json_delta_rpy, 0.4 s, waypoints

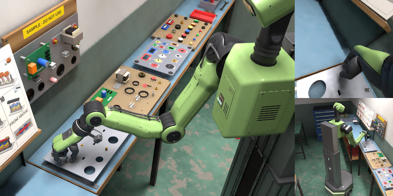R 589 -134 38, 0 0 -100, 100 7 0, 9, tips 12 29 125, 16 61 125, 6 44 74, -10 40 66. Base. Camera 555 704 1011, -21 -75 -63, -98 20 8

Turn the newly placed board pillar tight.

{"arm": {"position": {"x": -3.8, "y": -32.5, "z": -0.3}, "rotation": {"roll": 0.0, "pitch": 0.0, "yaw": -6.3}, "grip": 0.07, "thumb": {"thumb_x": 3.9, "thumb_y": 2.7, "thumb_z": -0.2}, "index": {"index_x": 0.0, "index_y": 0.1, "index_z": 0.3}, "middle": {"middle_x": -0.1, "middle_y": 0.0, "middle_z": -0.2}, "ring": {"ring_x": 0.0, "ring_y": 0.2, "ring_z": -0.2}}, "base": {"forward": 0.2, "left": 0.0, "turn_left": 0.2}}
